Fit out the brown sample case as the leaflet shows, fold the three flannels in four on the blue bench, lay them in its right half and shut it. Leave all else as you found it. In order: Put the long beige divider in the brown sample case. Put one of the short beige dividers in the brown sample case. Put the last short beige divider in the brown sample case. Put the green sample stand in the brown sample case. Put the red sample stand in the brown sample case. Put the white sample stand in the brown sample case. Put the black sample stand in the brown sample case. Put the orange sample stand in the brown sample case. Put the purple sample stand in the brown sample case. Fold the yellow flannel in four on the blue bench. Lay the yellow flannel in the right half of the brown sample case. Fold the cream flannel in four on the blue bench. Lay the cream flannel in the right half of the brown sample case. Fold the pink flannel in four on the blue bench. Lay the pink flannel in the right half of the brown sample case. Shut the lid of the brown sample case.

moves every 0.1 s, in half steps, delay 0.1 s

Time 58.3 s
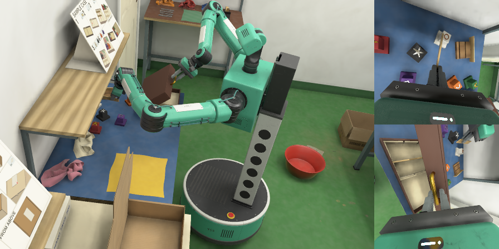C538 R517761689433574504426433504015e565689773 L438783652466590529512474596003e499733554

R495492502499500497500 L518492441495506497500
R487484502 L521492441494508499500e526496460
R478476504500500496500 L524492438491510500500
R470472504499500493500 L528490436489514499500
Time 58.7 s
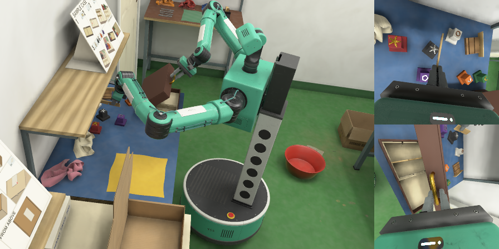C538 R514758689435576503424435504015e566689774 L442781639469591527518478596003e506733544

R461470504499500490500 L533492434489514499500
R454468505499500490500 L536492438489514499500
R452470504499500490500 L538492446488514501500
R452472504500500491500e491500491 L541494454488516501500
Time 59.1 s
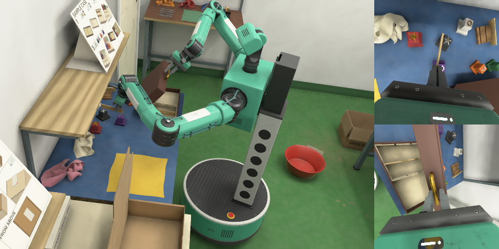C538 R506752689441580503420441505015e566689775 L448780627472593523527484595003e512734537

R450476505500500491500e487502486 L544496469489516499500
R448478504499500490500e483508486 L544496481491518500500
R447482506499500490500 L544498490493520501500
R447484506500500491500 L547500493494522499500
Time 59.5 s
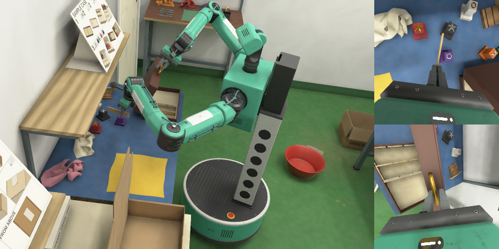C538 R493747690448585502415448505015e562690772 L458780621475595520541492591003e519735530

R447488506500500491500 L548498494496522500500
R447490506499500490500 L548498496496524500500
R447494506499500490500 L548498496495524502500
R445498505500500491500 L547498498495522502500
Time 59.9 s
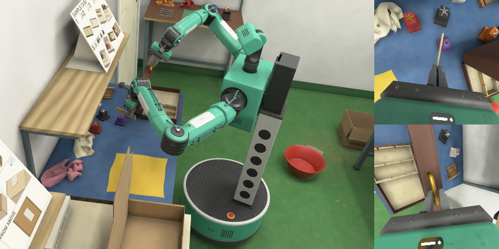C538 R482745691454589502411454505015e559693768 L467780620478595521555494584003e522735527

R445500505500500491500 L546498500496522500500
R447504506499500490500 L545498501496524500500
R452506506499500493500 L542498502496524500500
R459506505499500493500 L539498503496522500500e507494495
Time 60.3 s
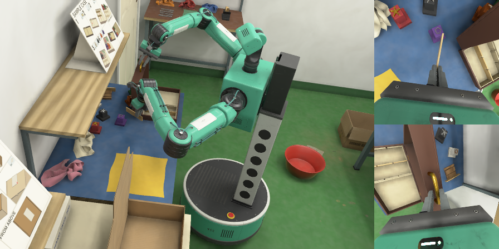C538 R470746691462592502408461505015e552697762 L476780619481596521568498573003e525736524

R469506504501500494500 L537498504496522500500
R478504502500500496500 L534498505495522502500
R490502501 L534500509497524501500
L533500515502524501500
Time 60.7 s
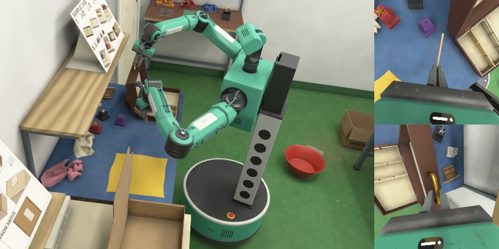C538 R463748692466594502406466505015e548700757 L483780620484597521579500561003e526736523

L534502521502524501500
L533504522502524501500
L533506527502524501500
L532508529502522501500
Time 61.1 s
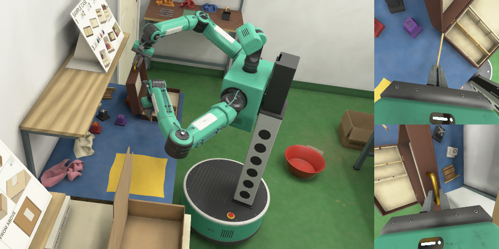C538 R463748692466594502406466505015e548700757 L490781624488596524589500545003e526736523

L530510532502522501500
L528510536502524501500
L525508538502524501500
L521510541502522501500
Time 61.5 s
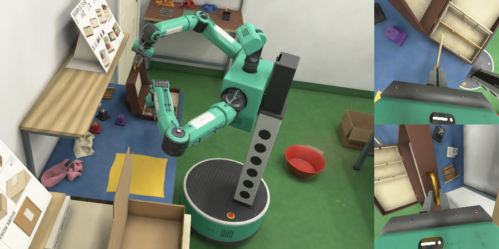C538 R463748692466594502406466505015e548700757 L496784633492596528596500527003e521736527

L517510543503522499500e469492529
L516512547504522500500e467490537
L516512554504522500500
L516514559504522500500
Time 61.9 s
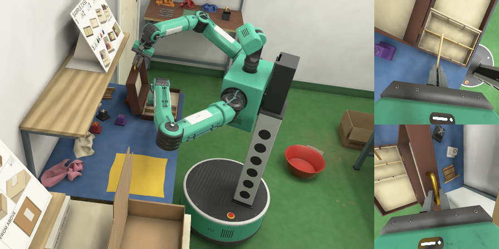C538 R463748692466594502406466505015e548701757 L499786641496595531599500513003e516734532

L513514559504520502500
L513514557504518502500
L510512549504516500500
L508508536504510500500
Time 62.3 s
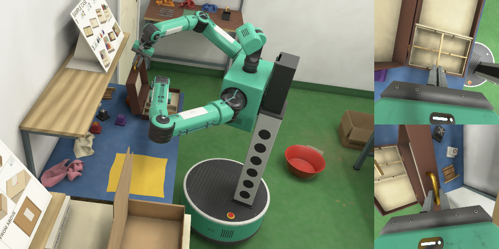C538 R463748692466594502406466505015e548700757 L502790655501594533600500497003e506735544

L506502519502506501500
hold
L504498502500500500500
hold
hold
